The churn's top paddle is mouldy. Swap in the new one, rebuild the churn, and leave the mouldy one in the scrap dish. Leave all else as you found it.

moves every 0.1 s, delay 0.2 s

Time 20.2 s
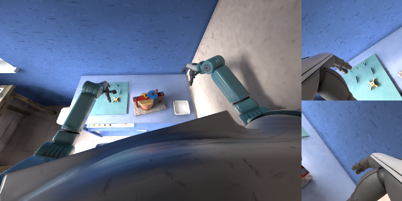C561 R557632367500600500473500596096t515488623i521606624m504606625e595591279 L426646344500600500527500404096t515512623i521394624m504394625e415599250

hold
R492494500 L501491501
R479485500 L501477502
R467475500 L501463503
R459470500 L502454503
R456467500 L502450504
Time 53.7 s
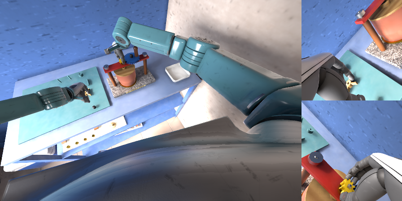C561 R455601374500600500448500586026t515526624i524567626m506567625e534553322 L409621326500600507523506403024t515481625i515427625m506457573e369546248

R527485484500501500500e536497508 L523466536498516501500
R539498478e549504506 L525469538499516500500
R544511474500501500500 L526473540499516500500
R544520473 L525478541499515501500
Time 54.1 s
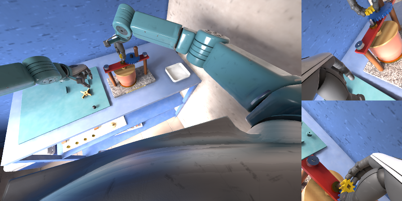C561 R460592370500600500449500586026t515526624i524567626m506567625e542550324 L418605340500600503499503400023t515480624i515427625m506457574e373536259

R543524474499501500500 L525482542499515501500
R542526475499502500500 L523492536499514500500
R543527477 L517506525499512500500
R543529482499501499500 L509512514500508500500
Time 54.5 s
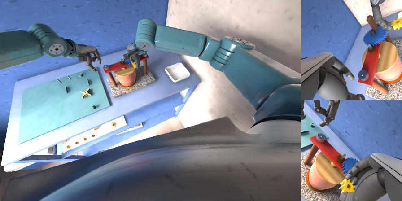C561 R479598359499600501450499587026t515526624i524567626m506567625e563556323 L428595357500600501476501403023t515480624i515427625m506457574e384531273

R542532488499501499500e540507483 L503508506
R541534495e536505483
R540535502500501500500e532505482
R537537510500501500500e525505483
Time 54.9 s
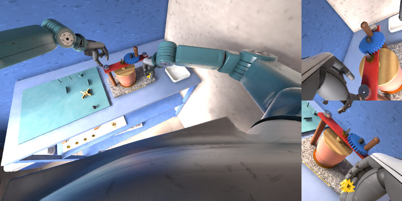C561 R497611352500600500452500588026t515526624i524567626m506567625e581561316 L433597365500600500464500407023t515480624i515427625m506457574e391535279

R534538517500501500500e517505487
R531540520500502500500e510506490
R528542520
R522542517500501500500
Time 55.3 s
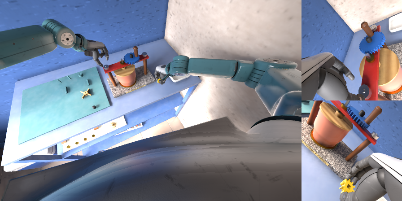C561 R513626355500600500453500588026t515526624i524566626m506567625e592563309 L433597365500600501465501406023t515480624i515427625m506457574e391535279

R514540510
R508533505t502512497
R503523502
R501514501
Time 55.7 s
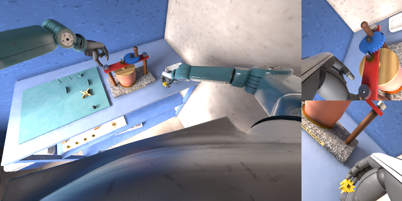C561 R522644362500600500455500589026t515526624i524566626m506567625e592568306 L433597365500600501465501406023t515480624i515427625m506457574e391535279

hold
hold
hold
hold
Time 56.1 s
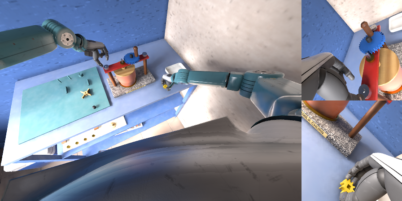C561 R523651363500600500455500589026t516526624i524566625m506567625e590571306 L433597365500600501465501406023t515480624i515427625m506457574e391535279

Lt500503500i501495501m500500504
Lt500513502i501487502m499496522
Lt500524501i503479501m498473543
Lt500527498i505475498m499448544
Lt500519496i504483497m500448526
Lt500510497i506490497m502462507
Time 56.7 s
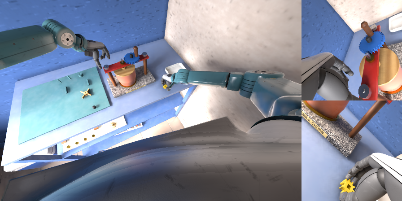C561 R523651363500600500455500589026t516526624i524566625m506567625e590571306 L433597365500600501465501406057t515498626i517409627m505444610e391535279

Li504496499m502482500
Lt500502500
hold
hold
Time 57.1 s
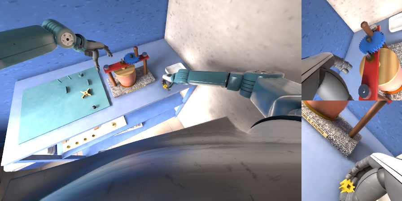C561 R523651363500600500455500589026t516526624i524566625m506567625e590571306 L433597365500600501465501406096t515512623i524394624m506395625e391535279

Rt501509498i499495499m500497499 Lt500491502i500503501m500504500
Rt500503500i500499500m500499500 Lt500486501i500509501m500509500
Rt500499500i500501500m500501500 Lt500486501i500511501m500512500
R500500500t500499500i500501500m500501500 Lt500489500i500512500m500512500
R500495499t500498500i500502500m500502500 Lt500488500i500511500m500512500
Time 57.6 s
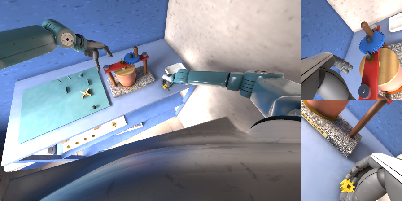C561 R523651363500600500455500589027t516525624i524566626m506567625e590571306 L433597365500600501465501406091t515505625i524398625m506398625e391535279

R500487499500501500500t500501500i500499500m500499500 Lt500488500i500511500m500512500
R499477501500503500500t500497500i500503500m500503500 Lt500488500i500511500m500512500
R499470501500505500500t500496500i500503500m500503500 Lt500490500i500511500m500512500
R498461502500507500500t500495500e507484505 Lt500501500i500500499m500501500
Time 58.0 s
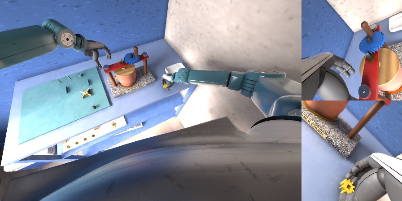C561 R523648362500600500455500589030t516523624i525568626m506569625e591570306 L433597365500600501465501406061t515489625i524414626m506414625e391535279

R496453503500509500500t500499500i500503500m500502500 Lt500496499i500502499m500502499
R494450506500510499500i499502500 Lt500498500i500505500m500504500
R490450508500510500500m500501500 Li500504500m500505500
R485451512500510500500 Lt500499500i500504500
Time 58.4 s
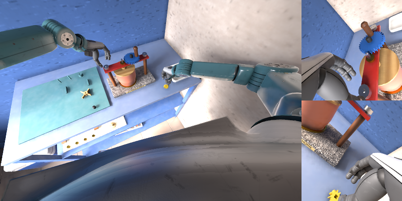C561 R522632363500600500464499593037t515519624i525572626m506572625e594564307 L433597365500600501465501406047t515483624i524420625m506422625e391535279

R481454515499510500500e479486519 Lt500496499i500501500
R475459520499509500500e470486522 Lt500499500
R471466524500509499500 Lt500498500m500501500
R466473528500510499500 Lt500494499i500503500m500504499
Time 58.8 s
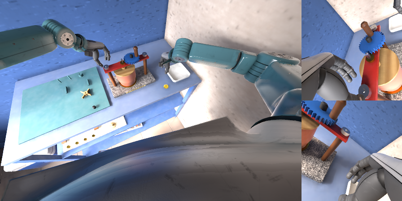C561 R516611368500600500479500598038t516520624i524573626m506573625e589559313 L433597365500600501465501406038t515479624i524426625m506426625e391535279

R463479530500510500500 Lt500501500i500501500m500500501
R461485531501510500500 Lm500499500
R463490530501509500500
R470497526501508500500 Lm500499500
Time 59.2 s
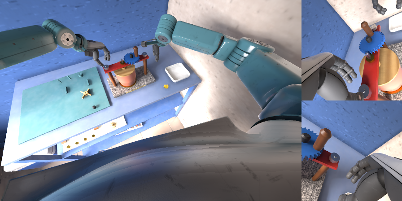C561 R503599380500600499493501600038t516520624i524573626m506573625e570555322 L433597365500600501465501406033t515475624i524427625m506429625e391535279

R478503519501506500500
R488504510
R496502504
hold
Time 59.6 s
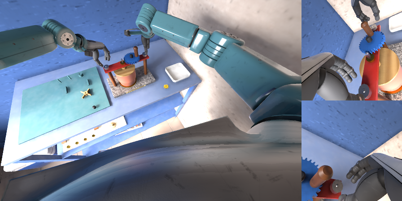C561 R490597390500600499505501600038t516520624i524573626m506573625e549552325 L433597365500600501465501406037t515479624i524427625m506427625e391535279

hold
R498505499500506500500 L500509497499500500500
R496509498500512500500 L501517494
R497512498500514500500 L500519496
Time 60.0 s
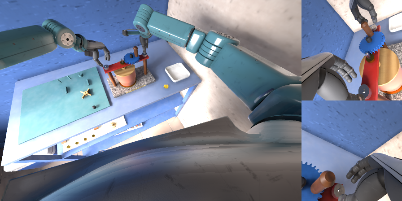C561 R488597391500600500505500600038t516520624i524573626m506573625e547552325 L433597365500600501465501406038t515479624i524427625m506427625e391535279

R499512499500514500500t500503500i500496500m500497500 L499515499500500501500t500498500i500502500m500503500
R500512499501514500500t500505500i500494500m500495500 L500508500t500496500i500504500m500505500
R500512499501513500500t500505500i500494500m500495500 L501503500t500496500m500505500
Rt499501500i500494500m500495500 Lt500496500i500504500m500505500
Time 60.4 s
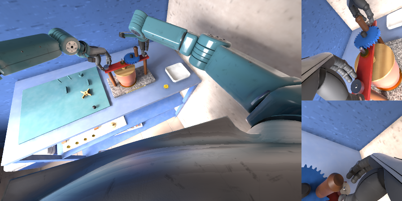C561 R487602391500600500524500597036t516521624i524572626m506572625e541553323 L433604363500600500465500406037t515479624i524427625m506427625e392538279

R500502501500502500500t500499500i500494500m500495500 Lt500497500i500504500m500505500
R500500501i500494500m500495500 Lt500497500i500504500m500505500
Ri500493500m500495500 Lt500501500i500504500m500505500
Ri500498499m500495500 Li500504500m500500499
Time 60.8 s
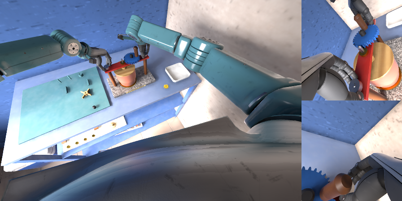C561 R487605391500600500536500593027t515523625i524564626m506566625e537554322 L433605363499600500465499406026t515474624i524432625m506434625e392539279

R499501499500497500500t500502500i500497499m500499500e503497502 L500500500500497500500t500499500i500499500m500501499
R499501499500484500500t501514497i499492497m500495497 L500500499499484500500t501487498i499504499m500506498e501502501
R500500499499471500500t502525493i498486496m499490495 L500500499499471500500t502478494i499508497m500511496e502511500
R500501499499463500500t502528491i497484494m499488494 L500500500500462500500t502478493i499510497m499512495e506518502
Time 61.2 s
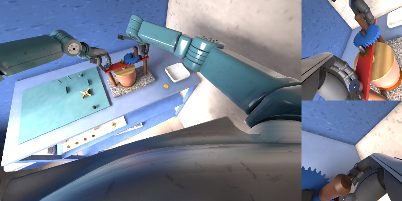C561 R487605391500600501531499595024t515523625i524562626m506562626e538554322 L433605363499600499469499405025t515475624i524435625m506435625e392538279

R500501500500455500500t502529490i496483494m499486494 L500500500501454500500t503477492i498511496m499514494
R501501500500451500500t502530489i496482493m500486493 L500500500501451500500t504474491i498512496m499515494
R502500500500467501500 L500499501501467500500t504472489i498514495m499516493
R502500500500487501500 L500499500500487500500m499515494
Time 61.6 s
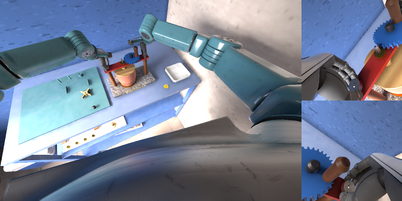C561 R487605391500600500473500596020t516526624i524561626m506561625e551555324 L434605363500600499527499404021t515472624i524435625m506436625e395543281

Lt504471489
hold
hold
hold
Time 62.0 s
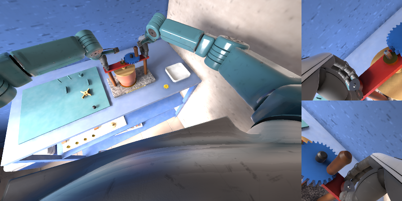C561 R487605391499600501454499589020t516526624i524561626m507562625e556555324 L433605363500600499546499411020t515472624i524436625m506437625e400545284

L501499501
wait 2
R501500500500484499500t501527490i497483493e503493502 L501499501500484500500t503473489i498513496m500513494
R502501500499467499500 L501499501500467500500
R502501501499465500500t501517495i498489496m499491496 L501499501501465500500t502482495i498508498m500508497
R502500501500479500500t501504499i499498499m500498499 L501499501501479500500t501495499i500501499m500502499
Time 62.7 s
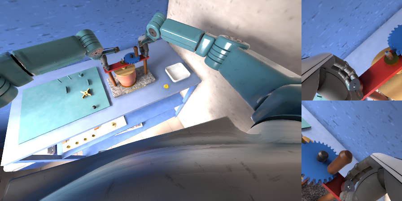C561 R487605391500600501447499585020t516526624i524561626m507562625e557554324 L434605363500600499553499415020t515472624i524436625m506438625e402545285

Rt501500500i499501500m500501500 L501499501500492500500t501500500i500499500m499500500
Rt500499500i499501500m500501500 Lt501500500i500498500m499499500
R502501500500504500500t500499500i499501500m500501500 L501500500500504500500t501501500i500498500m500499500
R501501500500515500500t500498500i499502500m500502500 L501500500500515500500t501501500i500497500m500498500
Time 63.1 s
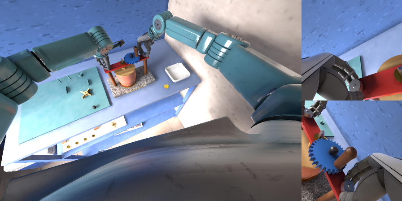C561 R487605391500600500422500563023t517525624i525562626m508563625e556553324 L433605363501600500578499437024t514474624i524436625m506436626e410546289

R501501500500524500500t499494500i500508500m500507500 L500500500500524500500t501506499i500493500m500492499e479494492
R501500501500528500500t499490500i500516499m499514499 L500500500500527500500t500510500i500488501m500485499
R501500501500525500500t499492500i499518498 L500500502500524500500t500508500i500491500m501488499
R499500500500515500500t499497500i499511499m499507500 L501500510500514500500i500495500m501495500
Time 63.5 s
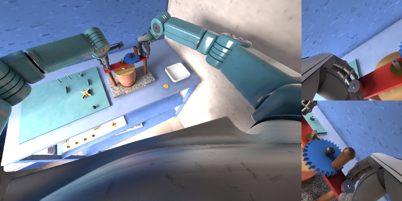C561 R487605391500600500435500576029t516522624i524566626m508567625e557553324 L434604363500600499564499424030t515477624i524431625m506433625e405545287

R499500500i500501500m500501500 L501500518t500501500
Ri500497501 L501500522
L498499523
Ri500498500 L489499520t500496500
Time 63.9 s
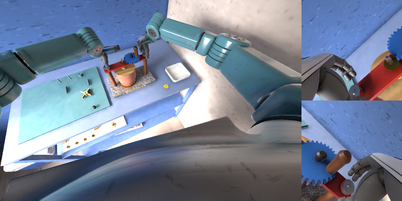C561 R487605391500600500455500590050t515515624i524581625m507578625e556553324 L434604367500600499546499411049t515486624i524423625m506422625e403544286

R499500503 L481499514t499494500
R500500510 L478500503t497494500
R501499517 L480501491t495495499
R500499521 L487501481
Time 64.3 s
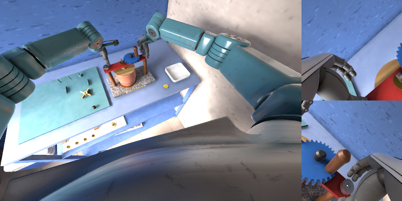C561 R487605391500600500455500589048t515515624i524578625m507578625e556553324 L431604375500600499546499411049t519486625i524423625m507422625e409545288

R497499523 L498500478t497501500e478496488
R489499520t501504500 L510500480t498504500
R482499513t502506500 L518500487t500506501
R479500501t503505500 L522501497t502508501
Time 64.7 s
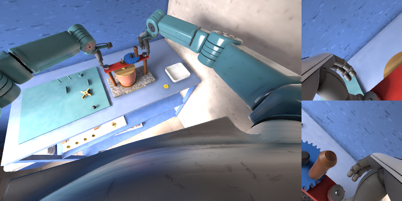C561 R488605400500600500455500589051t513512624i524578625m507578625e548551325 L425604369500600500546500411040t513478623i524422625m507422625e400544284

R481499491t504503500 L521500508t505507501
R489500483t505500500 L515499518t508503501
R499502479e529505504 L504499523t509498501
R511502481t501496500 L491499522t507494500
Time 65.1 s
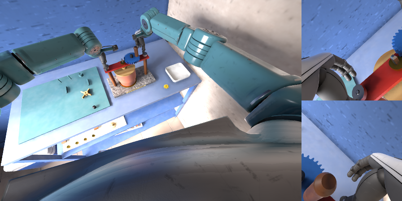C561 R480604401500600500455500589043t513520624i524578625m507578625e537549324 L433604367500600499546499411051t509488624i524422625m507422625e403544286

R518502486t499493501 L482499515t503491500
R523502497t496491501 L478500503t499492500
R522501508t493492501 L481500492t496494500
R515501519t490496500 L488501483t494497500
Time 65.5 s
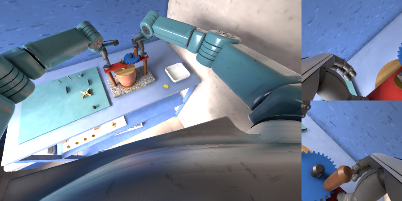C561 R482604394499600501455499589042t521521624i524578625m507578625e549551325 L431604375501600499546499411050t521487625i524422625m507422625e409545288

R503500524t491502500 L498501478t493501500
R490499521t494505500 L509502479t493506500e486497493
R482499513t498505500 L518502485t496511500
R480499502t501505500 L523500496t500513501
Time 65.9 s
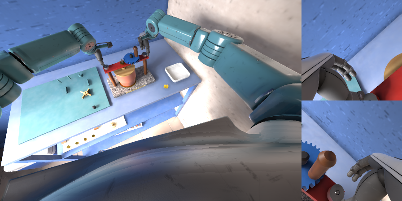C561 R487605400500600500455500589053t513510625i524578625m507578625e548551325 L425603370500600500546500411037t517474624i524422625m507422625e401545284

R483499492t504504500 L523500507t504511501
R489500483t506502500 L515500518t507506501
R498501478t507498500 L503499523t508500501
R510502479t506494500e535504504 L491499520t507495500
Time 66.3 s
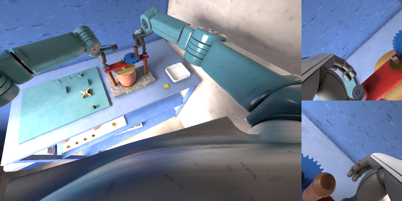C561 R480604402500600500455500589044t509519624i524578625m507578625e537549324 L433604367500600499546499411052t508489624i524422625m507422625e403544285

R519503485t503490501 L483499514t504491500
R524503496t498488501 L478499503t500489500
R522502508t494489501 L479500493t495490500
R515501519t491494500 L486501483t492494500
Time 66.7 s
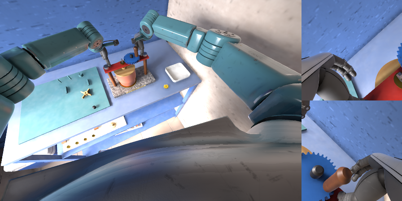C561 R482604394499600501455499589041t522522623i524578625m507578625e549551325 L431604375501600499546499411054t522491624i524422625m507422625e409545288

R503500523t491501500 L497502478t491500500
R490499520t494506500 L509502479t492505500
R483499513t497508500 L518502485t495510501e497498499
R480499502t501507500 L523501496t499512501
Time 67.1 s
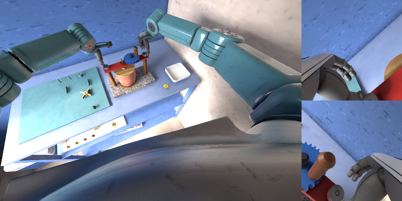C561 R487604400500600500455500589056t514506624i524578625m507578625e548550325 L425603370500600500546500411037t517474623i524422625m507422625e401545284

R481500492t504507500 L522500507t503511501
R488500483t506504501 L515499518t507506501
R498501478t507500501 L504499523t509500501
R510502479t506496501 L492499521t508494501
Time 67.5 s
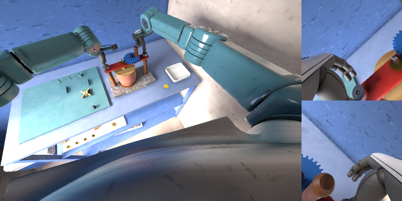C561 R480603402500600500455500589045t509518624i524578625m507578625e537548324 L433603367500600499546499411051t507488624i524422625m507422625e403544285

R519503485t503491501e534502503 L482500514t504489500
R524503496t499489501 L478500503t501488500
R522502508t495489501 L479500493t496490500
R515502519t491493500 L487501483t492495500
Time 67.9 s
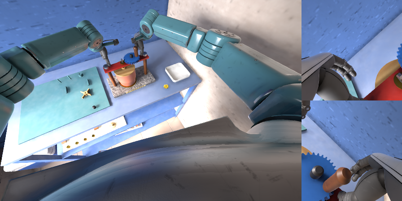C561 R482603394499600501455499589039t522524624i524578625m507578625e549551325 L431603375501600499546499411054t521491625i524422625m507422625e409544288

R507501522t490500499 L495502480t491500500
R502500514t491507499 L499502486t492505500
Rt495509500 Lt496509500
R500499500t499507500 Lt498508500
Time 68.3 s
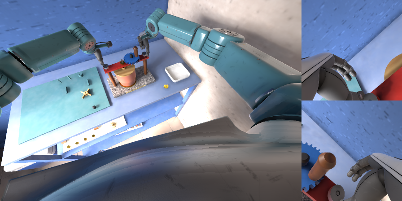C561 R488604399500600500455500589057t516506624i524578625m507578625e549550325 L425603370500600500546500411037t516475624i524422625m507422625e401544284

Rt503504500 Lt501505500
R498500502 L502500499t502502500
R490501507 L510500493t503501500
R483500508 L518500490e501496502
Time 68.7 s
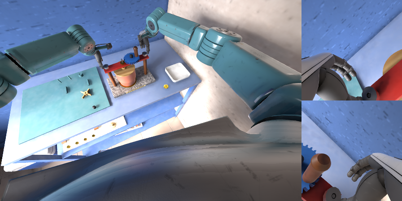C561 R488604400500600500455500589047t512515624i524578625m507578625e547550325 L425603368500600499546499411046t512484624i524422625m507422625e399545284

R479500500t502500500 L522500497t504502501e508497505
R481500491 L520499508t506501501
R488501482t505498501 L513499518t507499501
R499502478t505496501 L502499522
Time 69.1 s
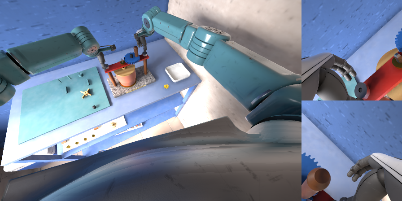C561 R482604402500600500455500589045t512518624i524578625m507578625e538548324 L431603366500600499546500411048t511486624i524422625m507422625e401544284

R511503479t504494501 L491499521t504494500
R519502486t501492501 L483500514t500493500
R523502497t497492500 L480500502
R521501507t495494500 L482500491t497497500
